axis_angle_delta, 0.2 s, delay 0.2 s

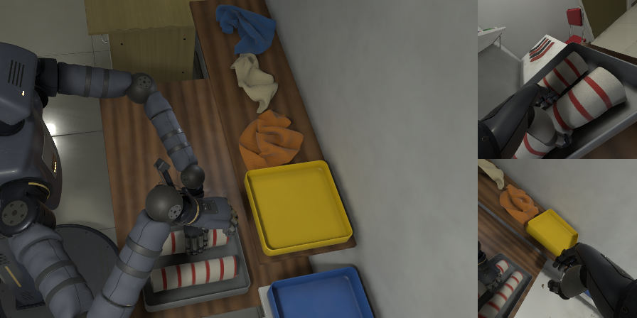R 490 -330 1333, 9 1 -100, 99 9 9, 26, tips 15 26 124, 21 67 125, 4 67 125, -12 68 122, -27 70 109. L 479 -179 906, 0 -5 -100, 9 99 -5, 77, tips 15 0 124, 21 -93 125, 4 -93 125, -13 -93 122, -27 -93 108. Base. Camera 297 -816 2424, 23 50 -84, 97 -23 12

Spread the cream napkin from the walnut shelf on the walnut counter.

right position: 0.0 0.0 0.0; gripper: 2.6; thumb: 0.0 0.0 0.0; index: 0.0 0.0 0.0; middle: 0.0 0.0 0.0; ring: 0.0 -0.1 0.0; little: 0.0 0.0 0.0
left position: 0.0 0.2 3.6; rotation: -0.06 -0.11 0.99 0.5; gripper: 7.8; thumb: 0.0 0.0 0.0; index: 0.0 0.0 0.0; middle: 0.0 0.0 0.0; ring: 0.0 0.0 0.0; little: 0.0 -0.1 0.0
base: 0.0 0.0 0.0
